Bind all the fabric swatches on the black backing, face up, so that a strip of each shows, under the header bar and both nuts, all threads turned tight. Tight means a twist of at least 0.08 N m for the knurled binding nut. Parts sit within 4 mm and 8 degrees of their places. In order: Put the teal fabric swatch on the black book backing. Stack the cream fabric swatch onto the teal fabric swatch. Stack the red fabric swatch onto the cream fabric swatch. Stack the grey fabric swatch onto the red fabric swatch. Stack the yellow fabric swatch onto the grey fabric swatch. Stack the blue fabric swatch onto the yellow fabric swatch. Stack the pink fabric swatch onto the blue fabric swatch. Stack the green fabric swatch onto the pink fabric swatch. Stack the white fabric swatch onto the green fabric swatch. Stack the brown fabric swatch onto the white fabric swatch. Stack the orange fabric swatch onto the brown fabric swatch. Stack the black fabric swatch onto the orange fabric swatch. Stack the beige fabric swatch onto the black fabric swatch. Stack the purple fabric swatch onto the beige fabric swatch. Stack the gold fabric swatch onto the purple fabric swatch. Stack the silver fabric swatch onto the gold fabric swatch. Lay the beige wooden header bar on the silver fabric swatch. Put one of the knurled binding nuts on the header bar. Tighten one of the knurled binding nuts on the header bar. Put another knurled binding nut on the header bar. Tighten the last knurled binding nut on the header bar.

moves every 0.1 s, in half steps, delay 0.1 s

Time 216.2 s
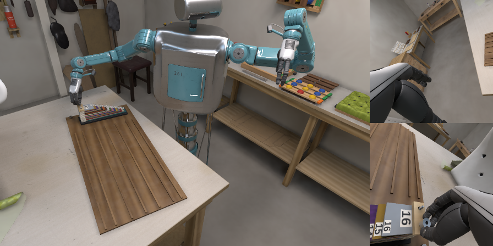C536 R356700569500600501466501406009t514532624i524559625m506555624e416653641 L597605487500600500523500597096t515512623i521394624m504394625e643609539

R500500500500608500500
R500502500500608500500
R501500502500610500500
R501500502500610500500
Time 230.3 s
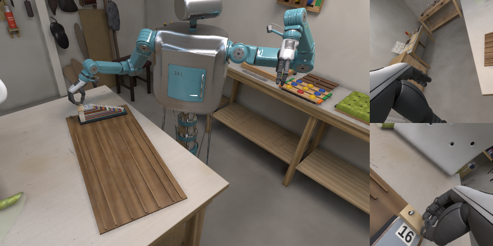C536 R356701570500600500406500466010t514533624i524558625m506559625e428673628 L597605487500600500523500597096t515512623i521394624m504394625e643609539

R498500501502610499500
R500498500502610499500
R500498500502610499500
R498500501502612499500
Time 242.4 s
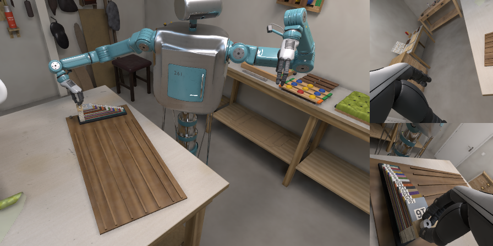C536 R355701570500600500586500449013t515530624i524558626m506558626e391645616 L597605487500600500523500597096t515512623i521394624m504394625e643609539

R500502500500570500500t501514496i498493497m500494497
R500500500500590500500t502511497i499494498m500496498
R500500500500600500500t502511497m499495498
R500500500500602500500t502513496i498493497
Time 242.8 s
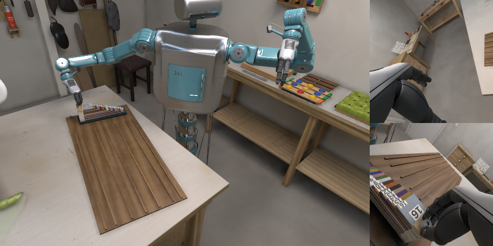C536 R355701570500600501546500411010t514532624i524557625m507558625e402653627 L597605487500600500523500597096t515512623i521394624m504394625e643609539

R500500500500602500500t503514495m499494497
R500500500498602501500t503515495i498492497
R500500500498602501500m500494497
R499500498500602500500
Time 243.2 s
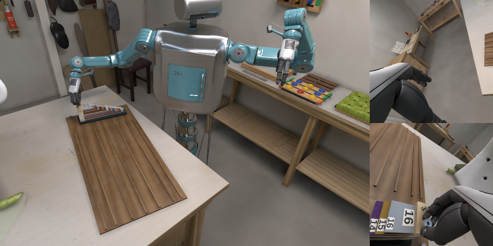C536 R355701570500600500474500404009t515533624i524558625m506557625e418661635 L597605487500600500523500597096t515512623i521394624m504394625e643609539

R499500498500602500500
R499500498498602501500e547558462
R499500498498602501500
R499500498500602500500
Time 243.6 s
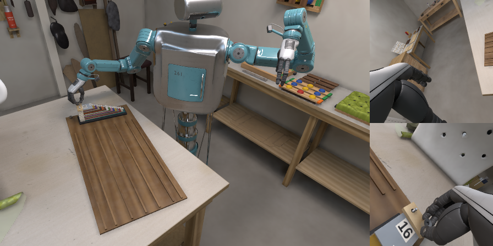C536 R355701570500600500415500447009t515533624i524557625m506557625e428672628 L597605487500600500523500597096t515512623i521394624m504394625e643609539

R500500500502602499500
R498500501500602500500
R498500501499604498500
R500500500501598498500
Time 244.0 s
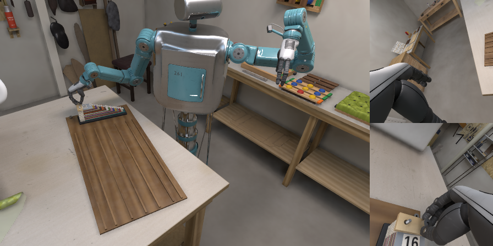C536 R355701570499600499402500518009t514533624i524557625m506557625e429681609 L597605487500600500523500597096t515512623i521394624m504394625e643609539

R499500498502574499500
R499500498502546499500
hold
R500500500501506498500
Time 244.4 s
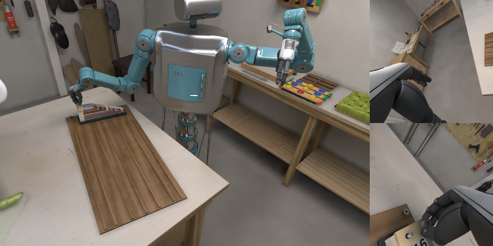C536 R355701570499600499420500561009t514533624i524557625m506558625e427683598 L597605487500600500523500597096t515512623i521394624m504394625e643609539

hold
hold
R498500501500506500500
R498500501500514500500
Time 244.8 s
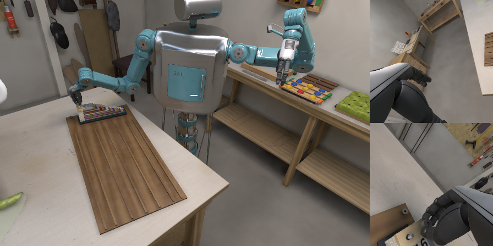C536 R355701570500600500421500562009t514533624i524557625m506558625e426683597 L597605487500600500523500597096t515512623i521394624m504394625e643609539

R498500501500528500500
R498500501500538500500e495500445
R498498501500540500500e501500431
R500500500500534500500e503498437
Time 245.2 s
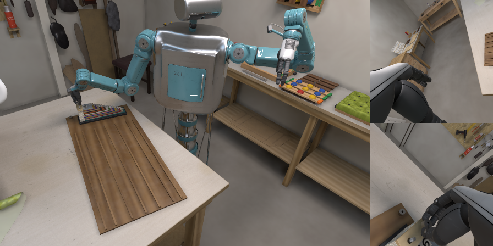C536 R354701570500600500436500577009t512533624i524556625m506558625e426683587 L597605487500600500523500597096t515512623i521394624m504394625e643609539

R501500502502522499500
Rt507515495i498494497
hold
hold
